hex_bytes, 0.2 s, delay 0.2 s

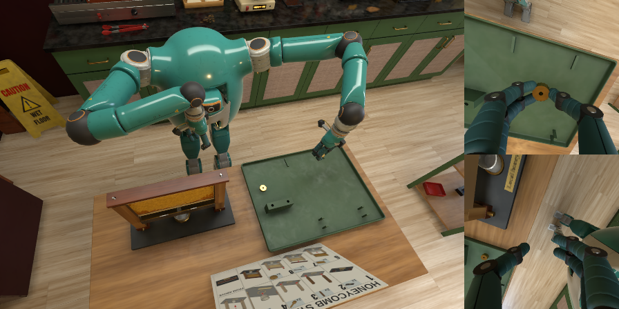R -85 686 476, 0 100 1, -65 -1 76, 37, tips 0 -28 145, 12 27 147, -12 27 147. L 404 747 478, 0 100 -1, 88 0 47, 17, tips 0 18 144, 12 -16 146, -12 -15 146. Base. Camera 1742, 5 85 53, 100 -6 0

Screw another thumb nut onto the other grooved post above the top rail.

73F6B48977FF7FF842B3C800800800800800800800800800800800800800800800FBB800800800800800800800800800800800800
